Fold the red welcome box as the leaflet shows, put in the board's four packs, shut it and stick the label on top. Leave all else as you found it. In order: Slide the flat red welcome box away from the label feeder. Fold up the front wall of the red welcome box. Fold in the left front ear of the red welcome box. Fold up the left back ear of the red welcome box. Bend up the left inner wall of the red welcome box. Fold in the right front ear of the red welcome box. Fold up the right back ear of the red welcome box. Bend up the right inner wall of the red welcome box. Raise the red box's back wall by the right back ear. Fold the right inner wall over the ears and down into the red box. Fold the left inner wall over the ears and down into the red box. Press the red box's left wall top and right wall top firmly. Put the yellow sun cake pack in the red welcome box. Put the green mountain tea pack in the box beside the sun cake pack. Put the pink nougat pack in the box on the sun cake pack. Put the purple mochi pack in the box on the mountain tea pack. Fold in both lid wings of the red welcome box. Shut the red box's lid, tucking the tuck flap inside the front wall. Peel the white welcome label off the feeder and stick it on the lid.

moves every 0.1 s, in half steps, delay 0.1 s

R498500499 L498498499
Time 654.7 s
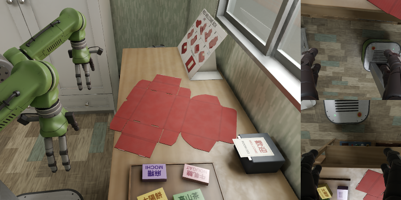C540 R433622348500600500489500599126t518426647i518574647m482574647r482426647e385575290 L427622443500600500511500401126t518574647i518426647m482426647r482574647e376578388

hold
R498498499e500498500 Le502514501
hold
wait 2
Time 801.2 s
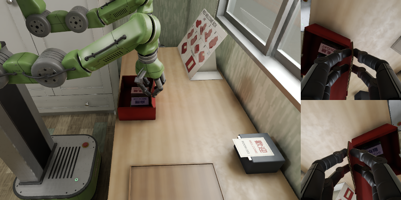C540 R500610402512598516411504544000t518490648i518506646m482512647r482495646e421578388 L498610476513598485587496549000t519508647i518494646m482490647r482504645e416572485

R480502509503544495500r500521488 L481500491497456495500
R480502509503544495500m500475487 L480500489497456495500
R480502511505544495500 L480500489497458495500
R483502513505544495500 L482502488497458495500
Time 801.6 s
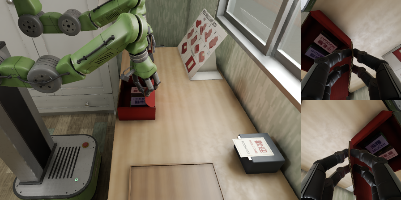C540 R497610404519597512427506569000t518492647i518505645m482510646r482497645e415584390 L495610475520597488569494572000t519508647i518495645m482491646r482504645e408575483

R483502513505542495500 L484502486495456495500
R483504515507542494500 L486502485494456493500
R486504516507544494500 L486502485494458493500
R486504516507544494500 L485502483494458493500
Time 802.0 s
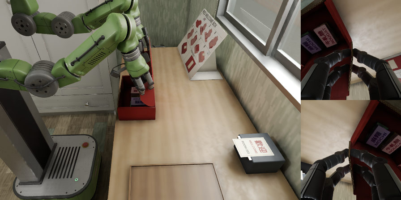C540 R493611406528596508458505590000t518492647i518505645m482510646r482496646e410590391 L492611472528596494538495593000t519508647i518494645m482492646r482505645e401577482

R486504516509542494500 L485504483494458491500
R484506517510540489500 L485506483491458488500
R484508517509540487500 L483508482490460486500
R484510517509538485500 L483508482492462486500
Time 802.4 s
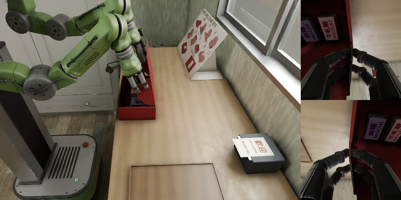C540 R491612409534594503485502599000t519493647i518506645m482509646r482496646e405595393 L489612469534594499510498599000t519507647i518494645m482492646r482506645e395579480

R481516513507528480500 L480514487494472479500
R473524507503512470500 L473524491498488469500m500522487r500479488
R468532502500500463500 L465532495500500463500
R465536501499494457500 L465536499503506458500
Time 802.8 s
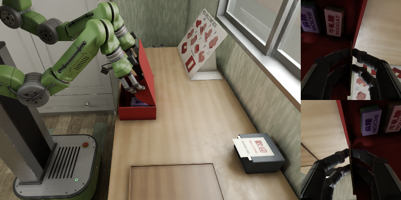C540 R486615412550587498510496599000t519493647i518506645m482509646r482496646e394604393 L485615466550587504485504599000t519507647i518494646m482493646r482506646e383585481

R467540500496490455500 L467540500507510457500
R473542499495488456500 L471542499509512456500
R475544498493490456500 L473544501509510456500
R477546500493490456500 L476546502509510456500
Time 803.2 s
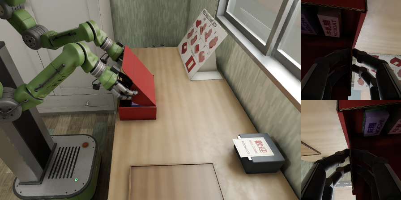C540 R480622411575566500503496600000t519493646i518506645m482509646r482496646e369613384 L478622466575566504491504600000t519507646i518494646m482494646r482507645e360594488

R482536501493490467500 L479536499510510466500
R490518503498494484500 L489518497506506484500
Re493496496 Le493536504
Li500521489m500520489r500478489
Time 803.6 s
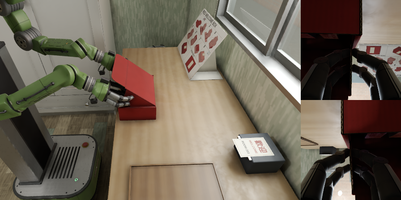C540 R476628411588547502498499600000t519493646i518506646m482508646r482495646e353613376 L475628467588547502497500600000t519507646i518494646m482494646r482507645e348598493

hold
Rm500479488r500523487
Rt500509496i500489495m500489495r500512494
R499502504t500499500i500499500m500499500r500501500
Ri500501500m500501500r500499500
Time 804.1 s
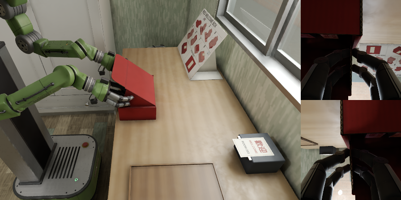C540 R476628411588547502498499600000t519493647i518507646m482508646r482494646e353612376 L475628467588547502497500600000t519507646i518494646m482494646r482507646e348602493

R499500502t500499500i500501500m500502500r500499500
R498500501t500499499i500502499m500503499r500499499
Rt500498499i500503500m500503500r500499499
R485494500499498504500t500492499i500509500m500509500r500491499
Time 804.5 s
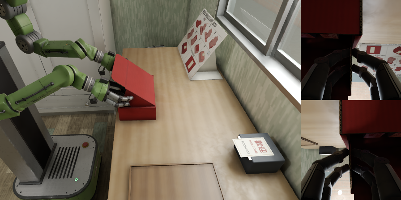C540 R476628411588547502498499600003t519489647i518508646m482510646r482491647e353612376 L475628466588547502497500600000t519507646i518494646m482494646r482507646e348602493

R458478499499500511500t500485499i500514501m500514501r500484499
R444468490498502515500t500481499i500518501m500518501r500478499
R444470477499506513500t500485500i500516500m500515500r500483500 L498502501
R462478456500516508500t500493500i500511500m500509500r500491501
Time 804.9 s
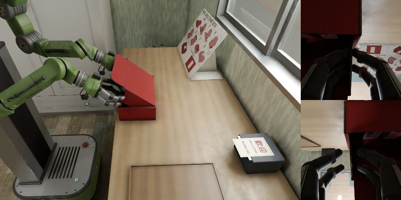C540 R467623409584554501499500600034t519473646i518523647m482525647r482474646e350610373 L475628466588547502498500600000t519507646i518494646m482493646r482507645e348602493

R487490427499528504500 L500502500500500500500
R504498412499532502500 L500502500
R510498413496530501500
R513490430489518507500
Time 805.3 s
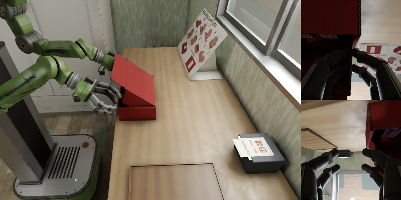C540 R464621393581557485518500598046t519469646i518531646m482531647r482468647e346608373 L475628466588547502498500600000t519507646i518494646m482493646r482506645e348602493

R516478459481496515500
R520468480474480519500 Lt499482490
R522464490471472522500e557504528
R521462494471468524500e569504525
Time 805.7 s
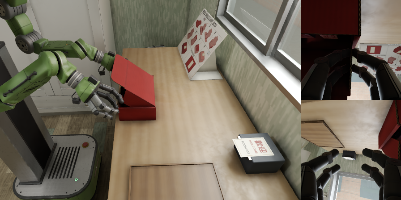C540 R467616385576563481511517598046t519469646i518531646m482531647r482469647e350609380 L475628466588547502498500600000t519507646i518494646m482493646r482506645e348602493

R520462497471468524500e572498520
R515464502471468524500e564488514 Le500506500
R509462510473466522500
R501462520472464520500
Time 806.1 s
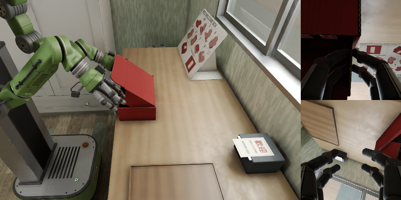C540 R471609385569571484486535593046t519469646i518531646m482531647r482469647e365608384 L475628466588547502498500600000t518507646i518494646m482493646r482506645e348602493

R494460531474462519500
R487458538475460517500
R481460544477460514500
R478462551477458514500
